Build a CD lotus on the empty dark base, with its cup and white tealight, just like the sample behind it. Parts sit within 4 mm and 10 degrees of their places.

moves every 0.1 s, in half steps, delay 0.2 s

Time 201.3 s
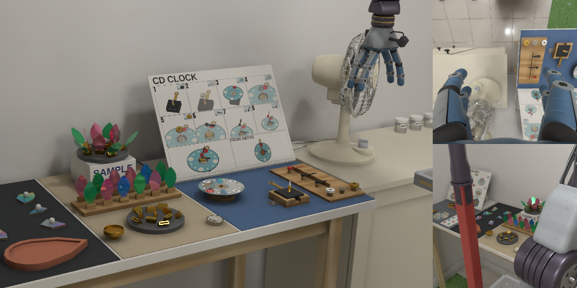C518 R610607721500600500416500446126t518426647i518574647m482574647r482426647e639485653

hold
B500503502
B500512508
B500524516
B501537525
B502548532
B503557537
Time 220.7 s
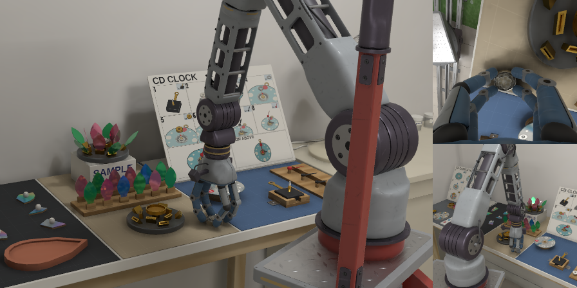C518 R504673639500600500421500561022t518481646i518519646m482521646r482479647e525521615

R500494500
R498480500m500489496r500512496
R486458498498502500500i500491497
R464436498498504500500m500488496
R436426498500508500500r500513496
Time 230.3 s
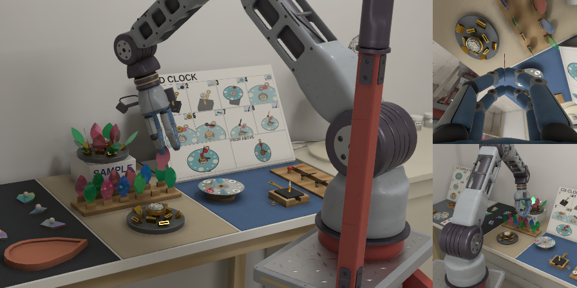C518 R476638660532594488510510599000t518495646i518506646m482506645r482495646e513528613

R521530458481564494500
R517540460479558489500
R513546463481550490500
R506550468485538490500
R503544476489526493500
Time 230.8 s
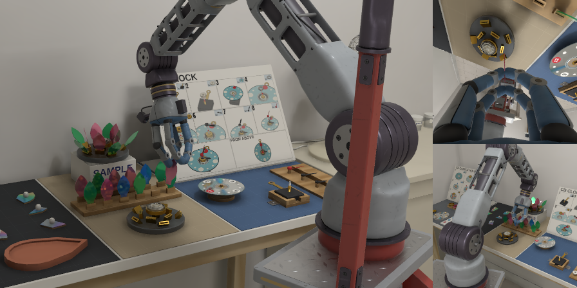C518 R481645648520587456564523574000t518495646i518506646m482506645r482495646e517531620

R500536486493514495500
R499524494
hold
hold
hold
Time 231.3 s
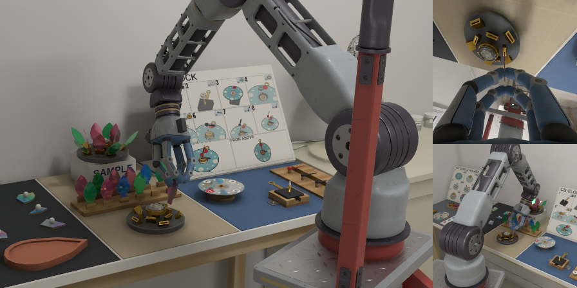C518 R481653644517584449573524564000t518495646i518506646m482506645r482495646e516536624

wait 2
R498502500
R498506500
R496510500
R496510500
R496510498
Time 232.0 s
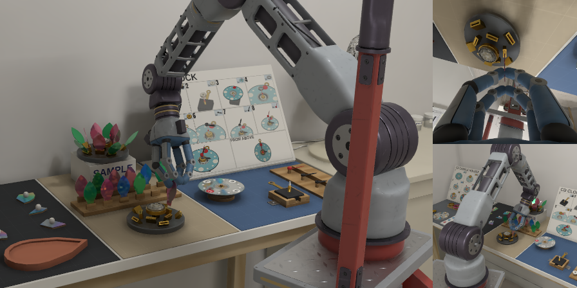C518 R480654644517584449573524564000t518495646i518506646m482506645r482495646e515536624

R498510498
R498510498
R498510500
R498508500
R498510498
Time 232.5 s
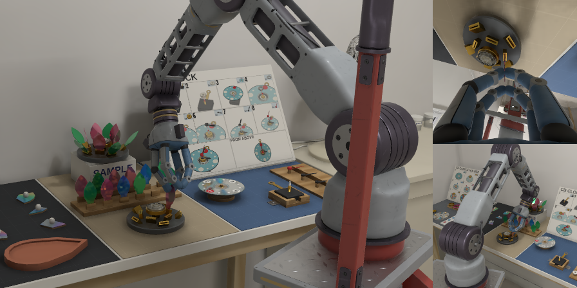C518 R480656644517584449573524564000t518495646i518506646m482506645r482495646e514538624

R498508498
hold
hold
R502500500t500513494i500481490m500481490r500519489
R502502502t500505497i500492496m500492496r500508496
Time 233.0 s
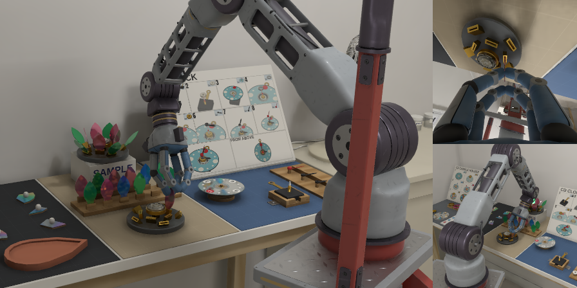C518 R480658643517584449573524564000t518495646i518506646m482506645r482495646e513539625

Rt500499500i500500501m500500501r500500501
Ri500501500m500501500r500499500
hold
Rt500499500i500501499m500500499r500500499
Rt500498499i500502499m500502499r500498499
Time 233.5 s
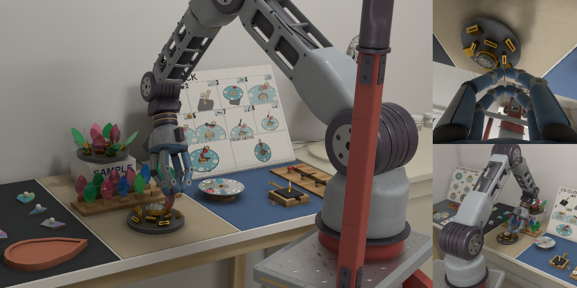C518 R480658644517584449573524564000t518493646i518508646m482507646r482493647e514539625

R500498500t500494500i500506500m500505500r500494500
R500492502t500494500m500506500r500493500
R497484506m500505501
R494472515502504500500t500498501
R491462525502510500500
R485458538504524499500
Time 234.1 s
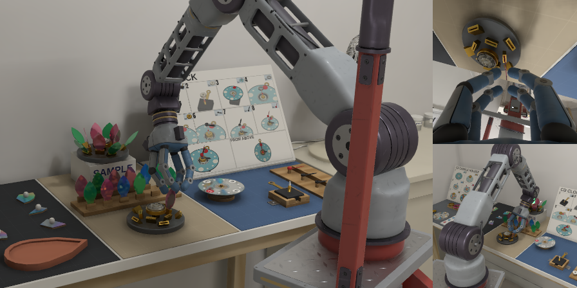C518 R479656644517584449573524564012t518486646i518514646m482513646r482487646e514538625

R478462550506538497500
R475468555508552497500
R475474555506564497500
R478482550502570496500
R480490544500570496500
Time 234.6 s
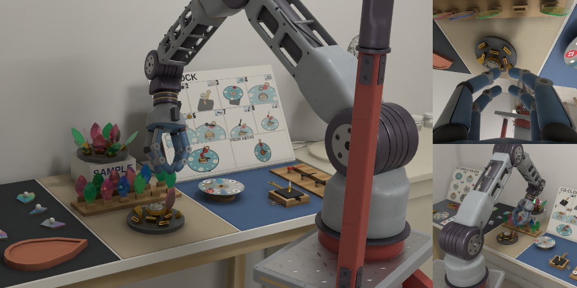C518 R474647655503587450590520540012t518486647i518514646m482514646r482486646e520536627

R481500536496570498500
R480506532492570499500
R476512529486568500500
R472516531484566500500
R468520532480566502500
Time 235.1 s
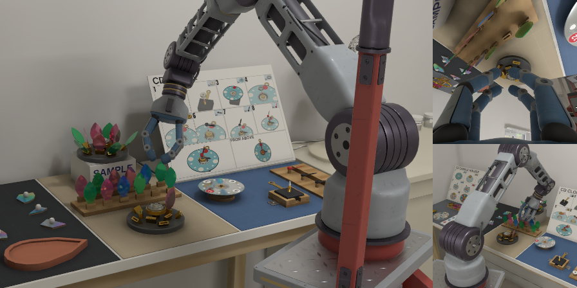C518 R469645665478586453597517486012t518486647i518514646m482514646r482486646e524536630

R464522534478566501500
R463522536475560503500
R464520534475552503500
R470516529477540503500
R473514521482530502500
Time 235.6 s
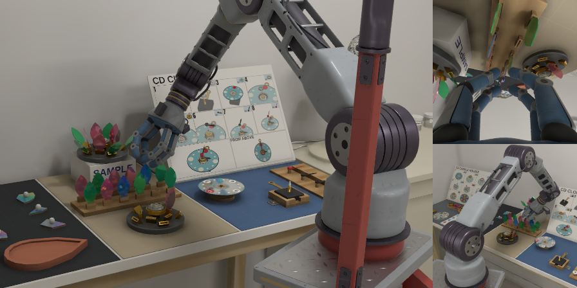C518 R458650674450576459571508430012t518486647i518514646m482514646r482486646e526543637

R482512512490518503500
R489508505496510501500
R496504500
hold
hold
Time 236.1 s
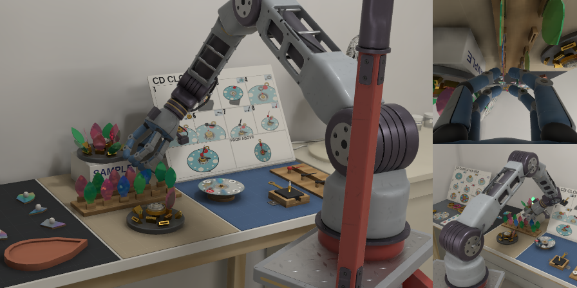C518 R453653678441571461555500417012t518486647i518514646m482514646r482486646e526547640

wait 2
R498502500496500500500
R496504500
R490512499496500498500
R489516495t500502500m500499500r500501500
R489518495498500500500t500505500i500496500m500495500r500504500
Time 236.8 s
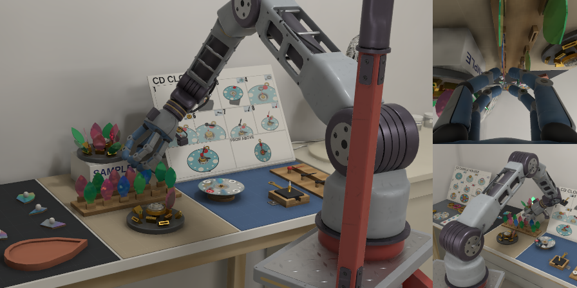C518 R453654678441571460555499417012t518486647i518514646m482514646r482486646e525548640

R495510495t500505500
Rt500505500m500495500r500504500
Rt500505500i500496500m500495500r500504500
Rt500505500i500496500m500495500r500504500
Rr500504500
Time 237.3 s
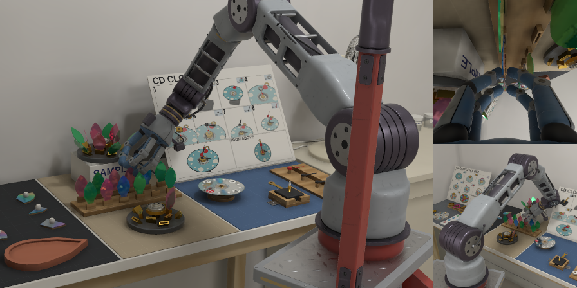C518 R451657676442570459555497417003t518491647i518510646m482509647r482490646e524551641

Rt500501500i500501500m500497500r500504500
R498494500t500506497i500492496m500492496r500508496
R498484500t500512493i500483491m500483490r500516491
R500470498502498498500t500517490i500475486m500476485r500523486
R501456492502492496500t500516491i500477487
